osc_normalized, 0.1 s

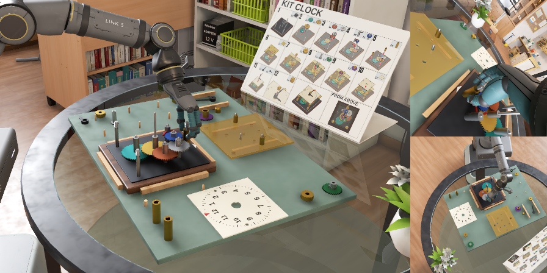R 607 -20 75, 0 0 -100, 42 -91 0, 28, tips 12 19 105, 20 60 105, 5 59 105. Base. Camera 497 -1064 649, 13 86 -49, 99 -13 3

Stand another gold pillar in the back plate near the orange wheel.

[-0.002, -0.003, 0.041, 0.000, 0.000, 0.000, 0.29, 0.000, 0.000, 0.000, -0.001, -0.008, 0.000, 0.000, 0.000, 0.000, 0.000, 0.000, 0.000]
